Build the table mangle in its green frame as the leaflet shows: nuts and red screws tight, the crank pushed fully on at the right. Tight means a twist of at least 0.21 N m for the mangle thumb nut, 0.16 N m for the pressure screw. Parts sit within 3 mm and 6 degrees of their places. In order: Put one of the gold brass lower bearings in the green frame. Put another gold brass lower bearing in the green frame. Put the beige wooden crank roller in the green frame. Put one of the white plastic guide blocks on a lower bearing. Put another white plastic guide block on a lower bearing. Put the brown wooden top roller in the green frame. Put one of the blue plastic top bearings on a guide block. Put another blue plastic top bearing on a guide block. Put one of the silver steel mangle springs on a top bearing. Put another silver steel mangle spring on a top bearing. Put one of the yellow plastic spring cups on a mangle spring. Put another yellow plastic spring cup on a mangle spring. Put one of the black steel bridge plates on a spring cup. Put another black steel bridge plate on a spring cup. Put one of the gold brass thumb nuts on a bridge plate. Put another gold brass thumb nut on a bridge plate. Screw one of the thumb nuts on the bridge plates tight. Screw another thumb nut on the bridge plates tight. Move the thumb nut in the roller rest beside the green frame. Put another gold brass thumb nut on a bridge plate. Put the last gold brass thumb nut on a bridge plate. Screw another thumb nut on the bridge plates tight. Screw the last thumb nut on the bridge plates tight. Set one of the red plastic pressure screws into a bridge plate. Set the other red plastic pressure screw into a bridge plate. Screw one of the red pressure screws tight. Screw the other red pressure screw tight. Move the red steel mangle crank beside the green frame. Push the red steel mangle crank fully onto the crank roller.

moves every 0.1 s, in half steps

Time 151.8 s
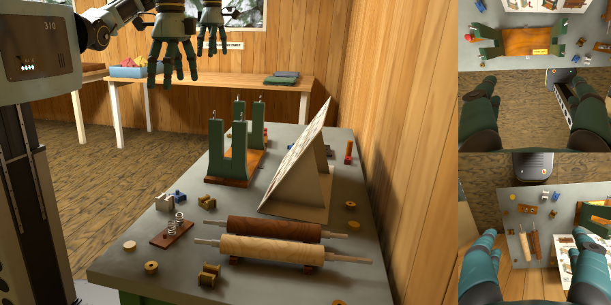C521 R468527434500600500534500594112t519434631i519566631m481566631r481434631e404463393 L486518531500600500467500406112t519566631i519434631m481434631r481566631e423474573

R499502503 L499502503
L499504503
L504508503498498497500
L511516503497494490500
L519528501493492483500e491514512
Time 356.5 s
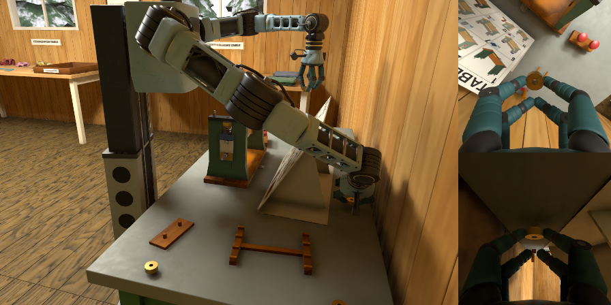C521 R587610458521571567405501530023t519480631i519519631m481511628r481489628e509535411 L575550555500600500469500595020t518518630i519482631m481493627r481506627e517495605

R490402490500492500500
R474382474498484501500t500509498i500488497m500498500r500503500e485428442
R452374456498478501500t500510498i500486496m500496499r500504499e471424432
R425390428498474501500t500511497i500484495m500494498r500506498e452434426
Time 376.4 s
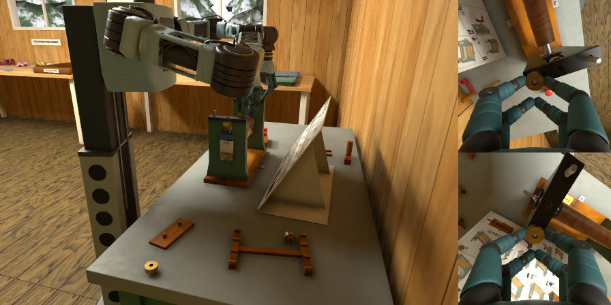C521 R513561497500600500481500598020t519482631i519519631m481506627r481494627e499521423 L533561572500600500421500561020t518518630i519482631m481493627r481506627e480500626

hold
hold
hold
R498502497
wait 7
R496502497500498500500t500509497i500485494m500495497r500504497 L496504497500496500500t500491497i500514495m500504498r500496498
R497504499500488500500t500503499i500495498m500499499r500500499 L496504500500486500500t500497500i500504499m500501500r500500499
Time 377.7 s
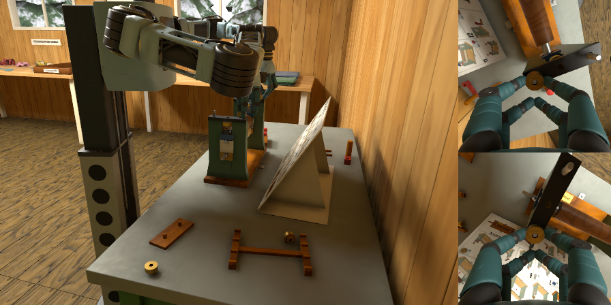C521 R513561497500600500485500599020t519482631i519519631m481506627r481494627e499521423 L534561572500600500423500564020t518518630i519482631m481493627r481506627e480500626

R496504505502448499500t500499500i500501500m500503500r500498500 L489504501500448500500t500501500i500499500m500498500r500502500
R492504511502406499500t500496500i500503500m500505500r500496500 L484504504500406500500t500503500i500497500m500496500r500504500
R488502516500374500500t500494500i500505500m500508501r500493501 L477502504500374500500t500505500i500495500m500492501r500507501
R484500516500362500500t500493500i500506500m500512503r500486503 L476500502500362500500t500506500i500494500m500488503r500513503
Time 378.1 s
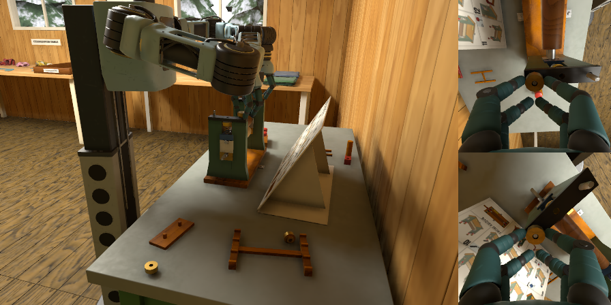C521 R513562499500600500445500584028t519479631i519523631m481511627r481491627e500520424 L532561573500600500403500526027t518522631i519478631m481490627r481509627e478501627

R480498514500358500500t500496500m500512503r500486503 L476498498502358499500m500488503r500513503e488498507
R477500508502358499500t500499500i500500501m500510503r500489503 L475500493501358502500t500501500i500499500m500490503r500511503e493498504
R477500504502358499500i500498500 L477500488501358502500e497496502
R475500500500358500500r500497501 L480500484500358500500m500496501r500504501e498496501
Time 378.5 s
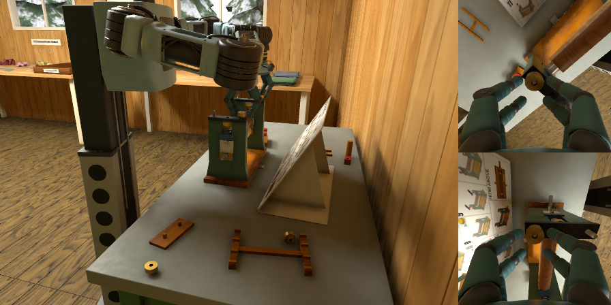C521 R510561501500600500401500516034t519475631i519526631m481522630r481478631e501518425 L528561572499600500416499446034t518525631i519475631m481478630r481522630e476500628

R475500496500358500500m500502501 L483500482502358499500
R477500492500358500500 L485500478502358499500
R479500487500360500500r500499500 L491500475500358500500
R482500480500360500500 L495500475500358500500
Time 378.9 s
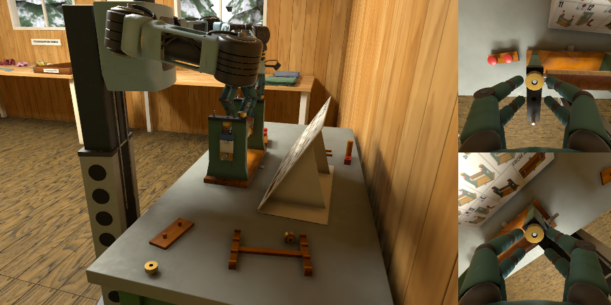C521 R506561500500600500422499437033t519475631i519525631m481524631r481476631e501516424 L526561569500600500483500401033t518525631i519475631m481476631r481524631e477500627

R485500478500358500500 L501500477500358500500
R489500476500358500500 L505500476500358500500e520494486
R493500476500358500500 L511500478500356500500
R498500476500358500500 L514500480500356500500
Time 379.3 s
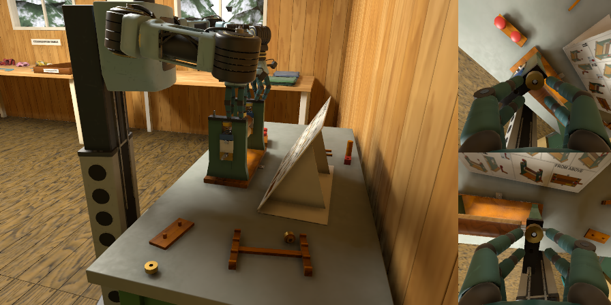C521 R504561497500600500493499400033t519476631i519525631m481524631r481476631e500514420 L527561565500600500562500421033t518525631i519475631m481476631r481524631e480500626

R502500476500358500500 L516500484500358500500
R506500478500358500500 L516500488500358500500
R512500480500358500500 L519500494502358499500e515494489
R513500483500358500500 L520500498502358499500
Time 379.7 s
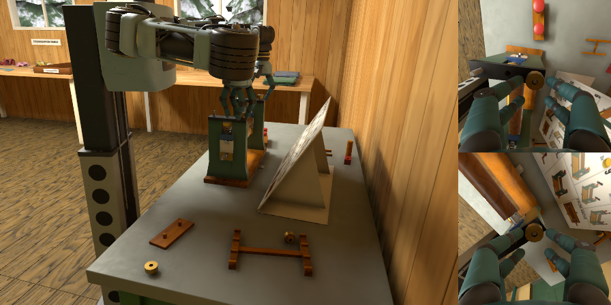C521 R505560493500600500570500428033t519476631i519525631m481524631r481476631e498513417 L530561564500600500600500493033t518525631i519475631m481476631r481524631e483499624

R517502486500358500500 L520500503500358500500
R520502491500358500500 L518500508500358500500
R520502495500358500500 L516500512500358500500
R519500501500360500500 L512500516500358500500e498498501
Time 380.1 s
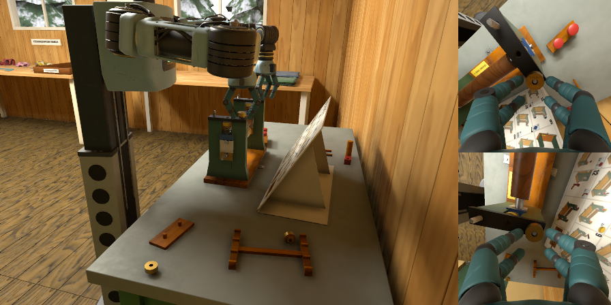C521 R509560492500600500600500503033t519476631i519525631m481524631r481476631e498511416 L534560565500600500572500569033t518525631i519475631m481476631r481524631e484499623

R517500506500358500500 L508500518500358500500e497498502
R517500509500358500500 L505500520500358500500e493496504
R514502513500358500500 L499502519500358500500
R511502515500366500500 L495502519500364500500
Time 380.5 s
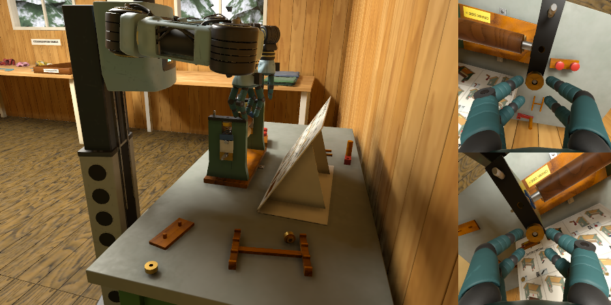C521 R512560493500600500565500576033t519476631i519525631m481524631r481476631e499510417 L535560568500600500497500600033t518525631i519475631m481476631r481524631e483499624

R506502510500404500500 L493500513500404500500
L495500507501448502500
hold
hold
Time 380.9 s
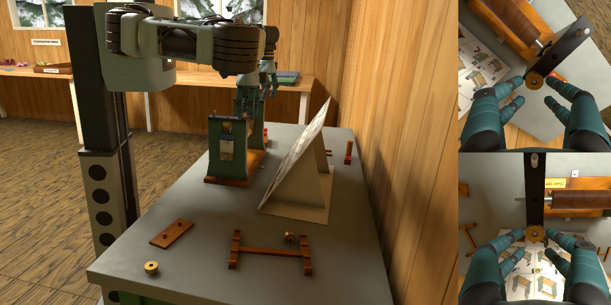C521 R513560495499600500529501596033t519476631i519525631m481524631r481476631e500510419 L535560570500600500456500590033t518525631i519475631m481476631r481524631e481499625

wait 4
L496502497
hold
hold
hold
R497502499502502499500t500505500i500494500m500494500r500506500 L498500497502504499500t500494500i500506500m500505500r500495500
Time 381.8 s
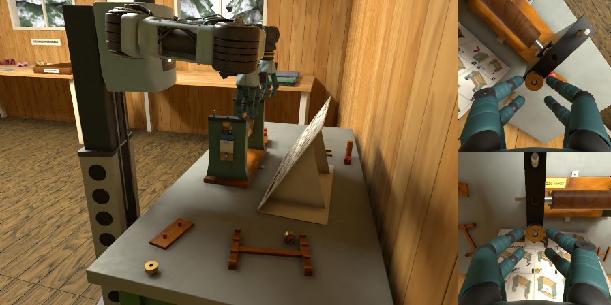C521 R513560495500600500529500596033t519476631i519525631m481524631r481476631e500510419 L535561570499600500456500590033t518524631i519475631m481476631r481524631e481499625

R497502499502504499500t500510500i500489500r500510500 L498500497502506499500t500498500i500503499m500502500r500498500
R498502497500506500500i500490500r500505500 L498500497500508500500t500493498i500511497m500510498r500490498
R498500497500508500500t500499500i500501500m500494500r500505500 L498500497500508500500t500495500i500501500m500504500r500496500
R498502497500510500500t500502499i500497498m500498499 L498500497499508498500t500498501i500499501
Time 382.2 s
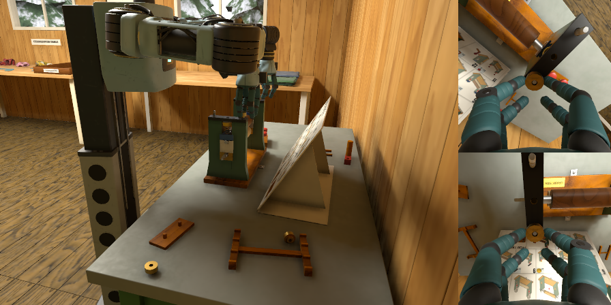C521 R513560495500600500532500595024t519480632i519521632m481518631r481483631e500510419 L535561570499600500459500591024t518520630i519479631m481483630r481518630e482499625

R495502496500516500500t500508497i500487495m500490496r500510496 L497500495499516498500t500502500m500502501r500498501
R492502491500556500500t500515495i500478492m500483492r500518492 L500502488500554500500t500502500m500503501r500497501
R488502484500600500500t500518493i500474489m500478490r500522489 L501502481500600500500t500495498i500507498m500504499r500496499
R483502482500634500500m500484492r500516492 L498502476500634500500t500488496i500516494m500512495r500488495e515494489
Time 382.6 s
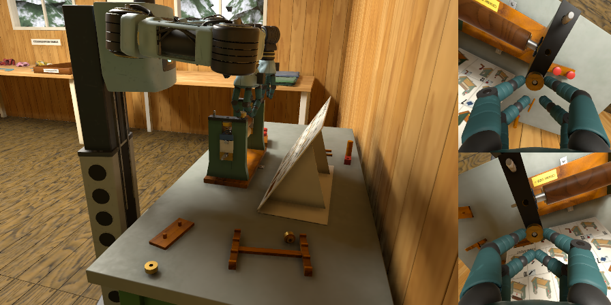C521 R512561494500600500564500577021t518482631i519519631m481506627r481495626e499510418 L535561568500600500495500600023t518520631i519480631m481486630r481515631e483499624

R479500482500646500500t500517493i500475489 L492500474500648500500t500482494i500524490m500519490r500481490
R477500488500650500500m500489495 L488500475500652500500t500483494i500523490m500518491r500481491
R474500491500652500500 L483500478500652500500r500487494
R473500497500652500500e501502502 L478500481500652500500r500489495
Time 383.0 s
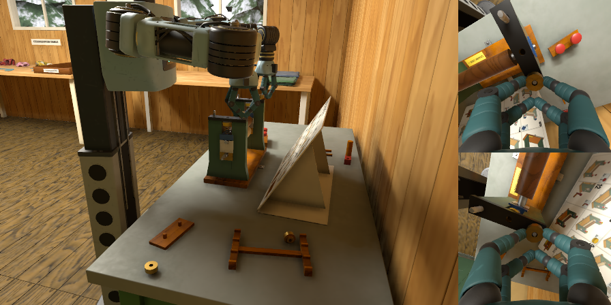C521 R509561492500600500599500511020t518482631i519518631m481506627r481495626e498512416 L534561565500600500566500575020t518518630i519482630m481494626r481506626e484499623

R473500501500652500500 L475500484500652500500
R476502507500652500500 L474500490500652500500
R479502512500652500500 L472500495498652501500e489502509
R481500515502652499500 L472500500498652501500e485498511
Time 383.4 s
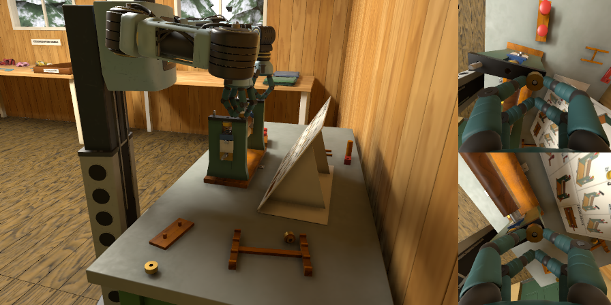C521 R505561494500600500563500422020t518482630i519518631m481506627r481495627e498512417 L530561564500600500599500484020t518518630i519482630m481494626r481506627e483500623

R487500519502652499500 L473500506500652500500
R491500521502652499500 L475500509500652500500
R496500521500652500500 L478500515500652500500
R502500520500652500500 L483500519500652500500
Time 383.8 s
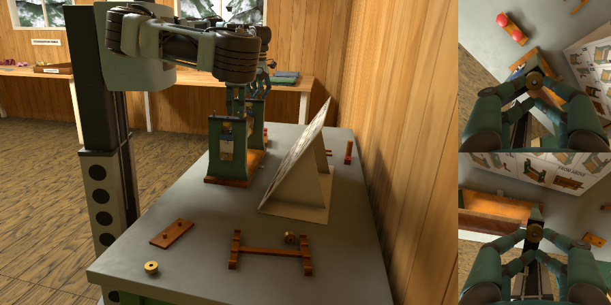C521 R504561498500600500479500402020t518482630i519518631m481506627r481495627e500514420 L527561566500600500550500413020t518518630i519482630m481494626r481506627e480500626

R506500519500652500500 L487500521500652500500
R512500516502652499500 L491500521500652500500e483502510
R514500513502652499500 L498500522500652500500e484496509
R518500508500652500500 L505500520500652500500
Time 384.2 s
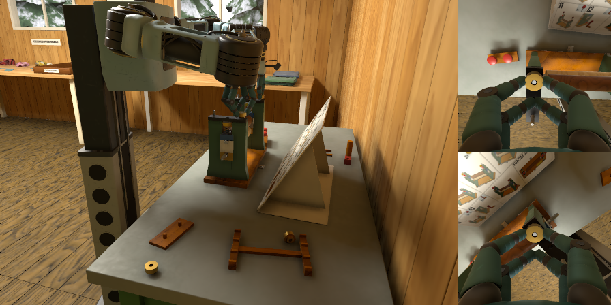C521 R507561501500600500411500455020t518482630i519519631m481506627r481495627e501516424 L526561570500600500464500407020t518517630i519481630m481494626r481506627e477500628

R520502503500652500500 L508500518500652500500
R521500497500652500500 L513500515500652500500
R521500493499650498500 L516500512500652500500
R518500487499650498500 L519500505500652500500e510498494
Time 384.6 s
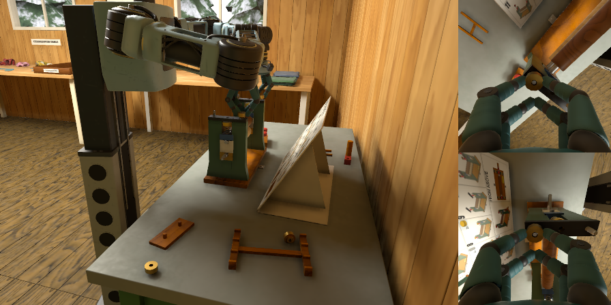C521 R511561501500600500408500540020t518482630i519519631m481506627r481495627e501518425 L529561573500600500405500470020t518517630i519481630m481494626r481506627e476501628

R516500484499652498500 L522500502500652500500e514496492
R512502480500652500500 L520500495500652500500e517498490
R508502477500644500500 L518500492499644498500e520498486
R505500484500602500500 L511500491499602498500
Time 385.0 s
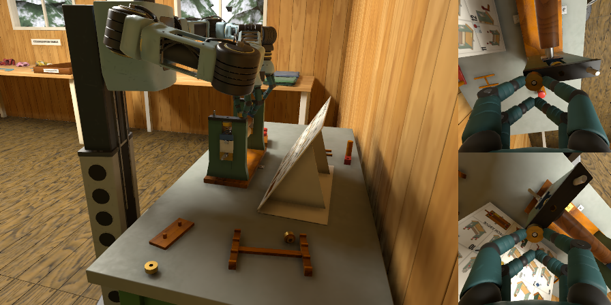C521 R513561498500600500462500593020t518482630i519519631m481506627r481495627e500520423 L532561572499600500410499544020t518517630i519481630m481494626r481506627e479500627

R501500490500554500500 L506500494499556498500
L500500496
hold
hold
hold
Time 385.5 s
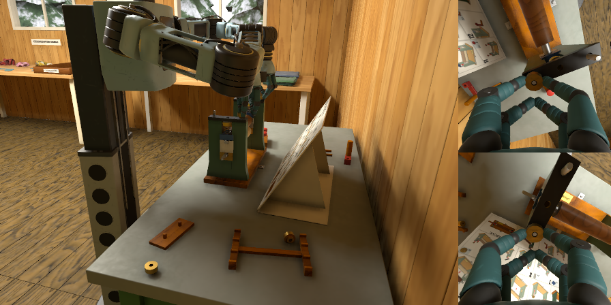C521 R513561497500600500485500599020t518482630i519519631m481506627r481495627e499521423 L533561572500600500424500565020t518517630i519481630m481494626r481506627e480500626

R497500499500498500500t500508497i499487495m500494497r500506497 L497500499500496500500t500492498i500512496m500505498r500495498
R497500499500488500500t499500500i500499500m500499500r500499500 L496500500500486500500t501500500i500499500m500501500r500501500
R494500506500450500500t500498500i500502500m500502500r500498500 L490500503500448500500t500502500i500498500m500498500r500502500
R492500511499406498500t500496500i500504500m500504500r500496500 L484500504503406501500t500504500i500496500m500496500r500504500
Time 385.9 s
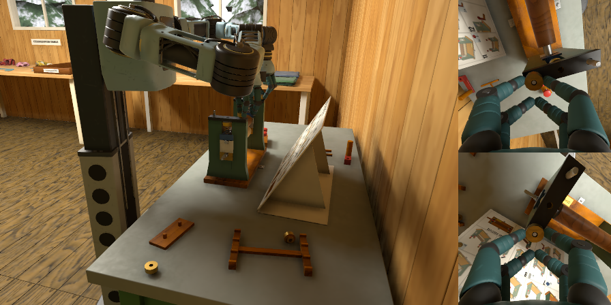C521 R513561498500600500470500595025t518480631i519521631m481507627r481493627e499521423 L533561572500600499414500552024t519519631i519479631m481493627r481508627e479500626

R488502516499374498500t501494500i500505500m500511502r500490502 L479500503503374501500t500506500i500494500m500490502r500510502
R484502516500362500500t501494500i500505500m500513503r500487503 L476500502500362500500t500507500i500494500m500487503r500513503
R479502512500360500500t500498500i500502500m500513503r500487503 L476500498500358500500t500503500i500497500m500487503r500513503e486498508
R477500508500358500500m500509502r500490502 L475500493500358500500i500501500m500490502r500509502
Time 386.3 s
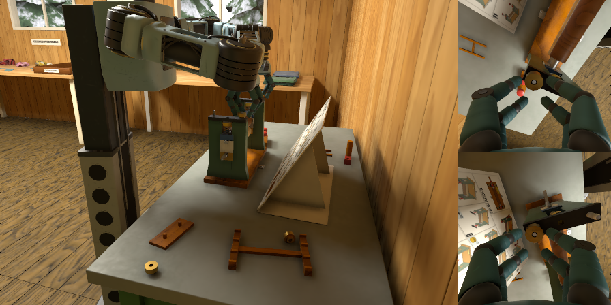C521 R511561501500600500411500545035t519474631i519525631m481520630r481481630e501519425 L529561573500600500403500475035t518525631i519473631m481481630r481520630e477501628

R476500502500358500500m500506501 L477500488500358500500r500506501
R474502499500358500500r500496501 L480500484500358500500m500496501
R474502494500358500500 L482502480500358500500m500498501
R476502490500360500500 L485500478501358502500e509496495
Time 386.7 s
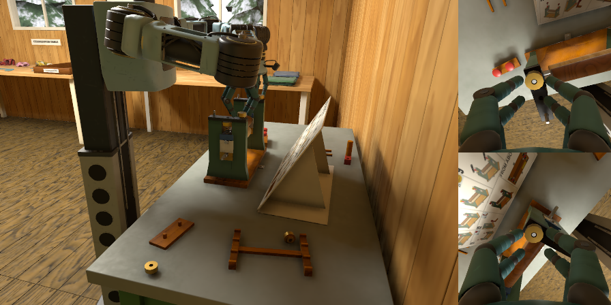C521 R507561501500600500403500474034t518475631i519525631m481524631r481476631e501517425 L526561571500600500445500417033t518525631i519475631m481476631r481524630e476501628

R480500486500360500500 L491500475501358502500e514492492
R483502482500360500500 L497500474500358500500
R485502478500358500500 L501502474502358499500
R487502477500358500500 L505502476502358499500
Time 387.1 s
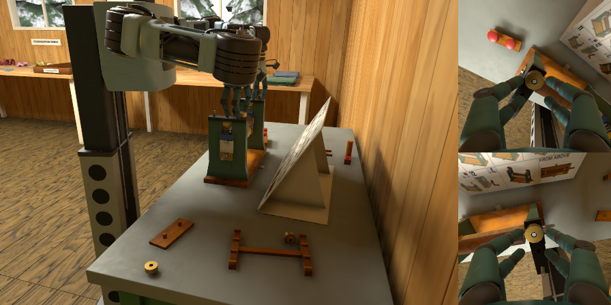C521 R505561498500600500453500412034t518475631i519525631m481524631r481476631e500515422 L526561567500600500524500403033t518525631i519476631m481476631r481524631e479500627

R493500476500358500500 L509500479500356500500
R498500476500358500500 L513500481500356500500
R502500476500358500500 L517500486500358500500e518494487
R508502477500358500500 L519502489500358500500
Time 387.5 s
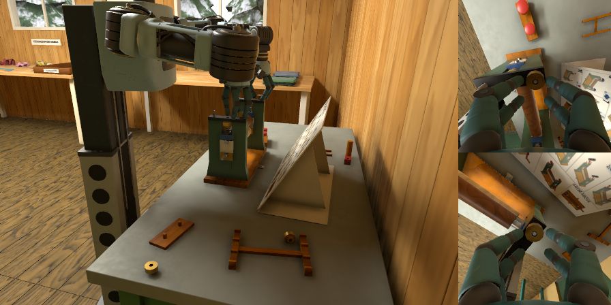C521 R504561494500600500544500410034t518475631i519525631m481524631r481476631e499513418 L529561564500600500593500463033t518525631i519476631m481476631r481524631e482500624

R512502480500358500500 L519500494500358500500
R515502482500358500500 L520500498500358500500
R518502487500358500500 L518500504502358499500
R518502492500358500500 L518502508502358499500e508498493
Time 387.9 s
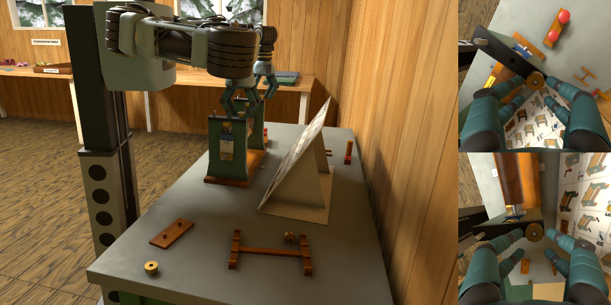C521 R507561492500600500596500472034t518475631i519525631m481524631r481476631e498512416 L532561564500600500590500544033t518525631i519476631m481476631r481524631e484499623

R519502496500358500500 L516502512500358500500e504496495
R521500500499358498500 L513500515500358500500e498496501
R519500505499358498500 L508500518500358500500e497500502
R517500509500358500500 L504500519500358500500e491502508
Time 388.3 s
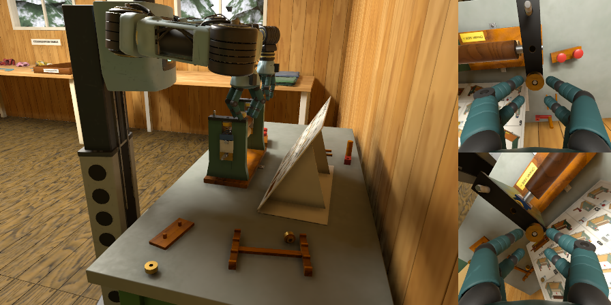C521 R511561492500600500590500543034t518475631i519525631m481524631r481476631e498511416 L535561567500600500538500593033t518525631i519476631m481476631r481524631e484499623

R514502513500360500500 L497500520500358500500e487502510
R511502515500366500500 L495500519500364500500e485500511
R506502510500404500500 L493500513500404500500
L497500506501448502500
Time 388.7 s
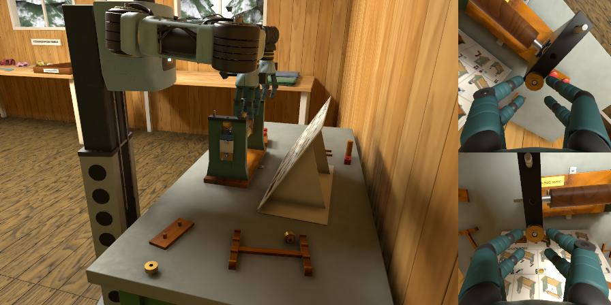C521 R513561495499600500532501595034t518475631i519525631m481524631r481476631e500510419 L535561570500600499459501591033t518525631i519476631m481476631r481524631e481499625

hold
R497500499502496499500
L496502497
hold
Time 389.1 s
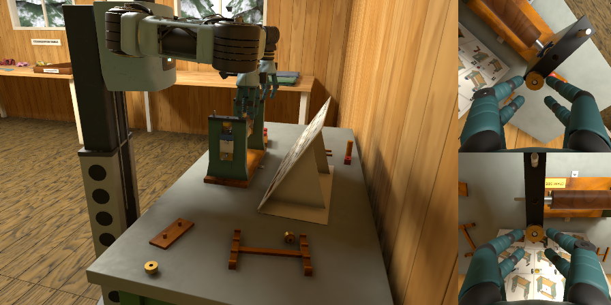C521 R513561495500600500528500596034t518475631i519525631m481524631r481476631e500510419 L535561570499600500456500590033t518525631i519476631m481476631r481524631e482499625

hold
R498502497500504500500t500511500i500489499m500490500r500510500 L498500497502504499500t500490500i500510500m500510500r500490500
R497502495500506500500t500503499i500493498m500495499r500505499 L498500497502506499500t500497500i500506499m500506499r500495500
R497502495500508500500t500503500i500496500m500497500r500503500 L498500497499508498500t500497500i500503500m500504500r500497500
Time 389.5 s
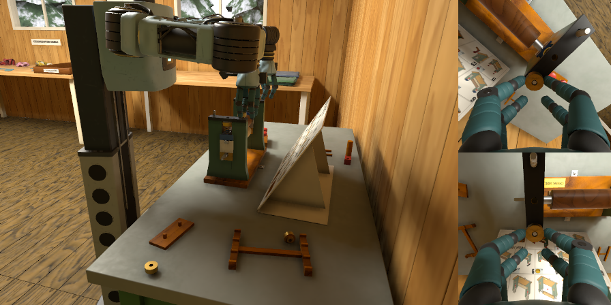C521 R513561495500600500530500595025t518480631i519521631m481519630r481481631e500510419 L535561570500600500458499591025t518521631i519479631m481481631r481518631e482499625

R498502497500508500500t500498500i500501500m500496500r500504500 L498500497499508498500t500501500i500499500m500505500r500496500
R498502497500508500500m500497501 L498500497500508500500
R495502496500516500500 L497500495500516500500
R492502491500556500500t500502500i500497500m500499500 L499502489500556500500t500497499i500505499m500504499r500497499
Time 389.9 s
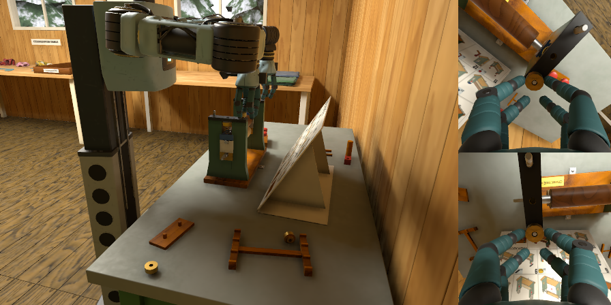C521 R513561495500600500537500593027t518478631i519522631m481516631r481484631e500510419 L535561570500600500464500593026t518521631i519478631m481485631r481515631e482499625

R488502484500600500500t500508498i500487496m500490496r500510496 L499502482500600500500t500490497i500515495m500512495r500489495
R483500482500634500500t500514495i500478492m500481492r500519492 L498502476500634500500t500484494i500524491m500520490r500480491
R479502482500646500500t500516493i500475489m500478489r500521489 L494500473500646500500t500485494i500524489m500520489r500480490
R474502487500650500500t500515494i500477490m500485492r500515492 L488500475500652500500t500484494i500524490m500514493r500486493e511500491
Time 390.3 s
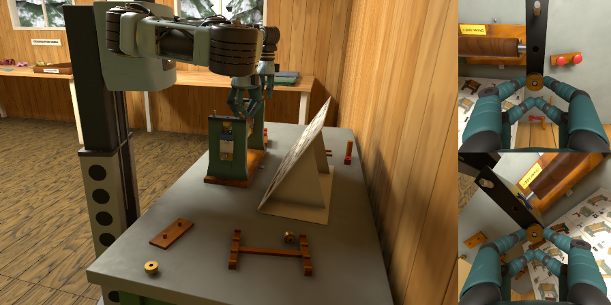C521 R511561492500600500591500543020t518482630i519518631m481506627r481495627e498511417 L535561567500600500538500593020t519518630i519482630m481495627r481506627e484500623

R474500491500652500500t501515494i500476489m500487493r500513493 L485500477499652498500e508498493
R473500497500652500500t501515495 L479500480500652500500e502496499
R474500503500652500500 L475500484500652500500e498498501
R477500508500652500500 L474500490500652500500e492502507
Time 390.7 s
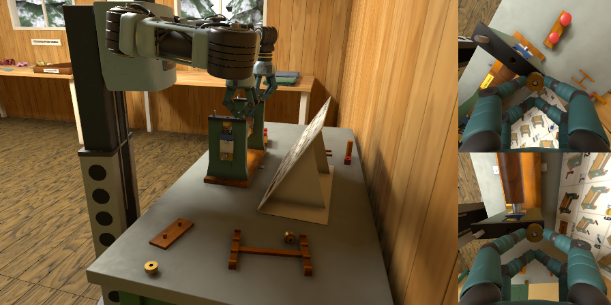C521 R507561492500600500590500457020t519482630i519518631m481506627r481495627e498512416 L532561564500600500596500529020t519518630i519483630m481495627r481506627e484499623

R479500512500652500500 L472500495498652501500e489504509
R482502517502652499500 L472500500498652501500e485500511
R486502520502652499500e512504521 L472500504500652500500
R491500521502652499500e513504527 L475500509500652500500
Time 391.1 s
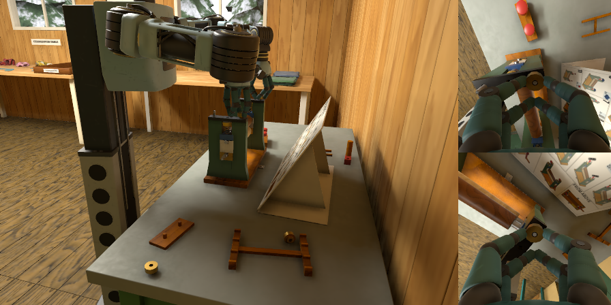C521 R504561495500600500523500403020t519482630i519518631m481506627r481495627e499514418 L528561565500600500582500443020t519518630i519482631m481495627r481506627e482499624

R497500520500652500500 L478500515500652500500
R502500520500650500500 L482500517500652500500
R508502518500650500500 L487500519500652500500
R512500516500652500500 L493500520500652500500
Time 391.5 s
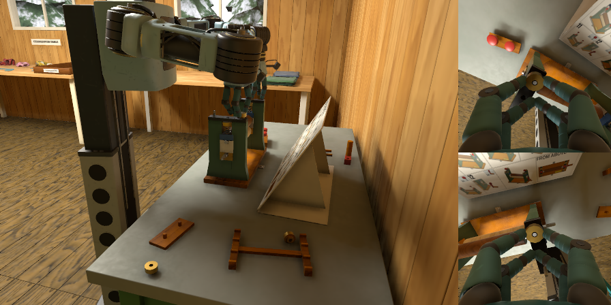C521 R505561499499600500440499420020t519482630i519518631m481506627r481495627e501515422 L526561568500600500508500400020t519518630i519482631m481495627r481506627e479500627

R516500512502652499500 L497500520500652500500
R518500508501652497500 L502500520500652500500
R520502503499652498500 L508500518500652500500
R521502497500652500500 L512500516500652500500e501498497
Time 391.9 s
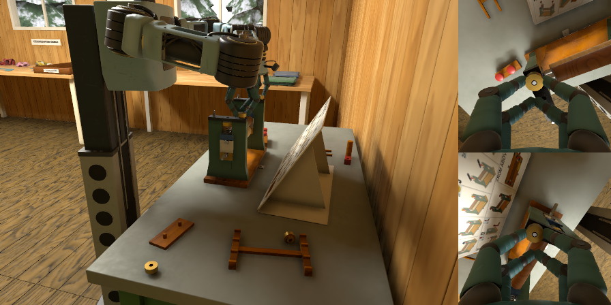C521 R508561501500600500401500486020t519482630i519518631m481506627r481495627e501517425 L527561571500600500435500424020t519517630i519481631m481495627r481506627e476501628

R521500493500652500500 L516500512500652500500e503498498
R518500487500650500500 L517500506500652500500e509498495
R516500484500650500500 L519500501500652500500e512500493
R512500480500650500500 L519500496500652500500e516500491
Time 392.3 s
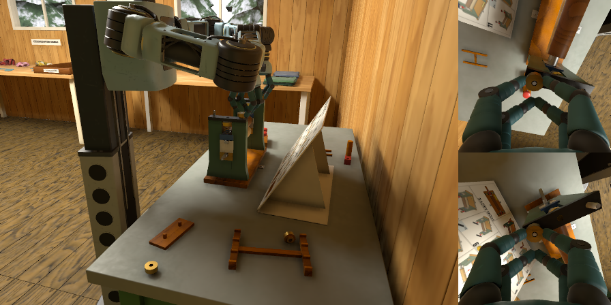C521 R512561500499600500434500576020t519482630i519518631m481506627r481495627e501519425 L531561573500600500401500513020t519517630i519481631m481495627r481506627e477500627

R508502477499644498500 L518500492500644500500e517498490
R504502482499602498500 L512500493500602500500e516498488
R500500488500556500500 L506500494500556500500
hold
